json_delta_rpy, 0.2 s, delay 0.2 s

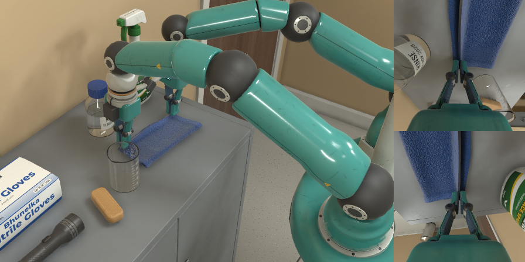R 595 54 35, 3 0 -100, 99 -12 3, 2. L 617 233 37, 4 -1 -100, -99 11 -4, 3. Camera 9 939 803, 39 -68 -62, -85 -53 4

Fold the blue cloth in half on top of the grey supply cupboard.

{"right": {"position": {"x": -0.2, "y": -0.2, "z": -0.4}, "grip": 0.28}, "left": {"grip": 0.27}}
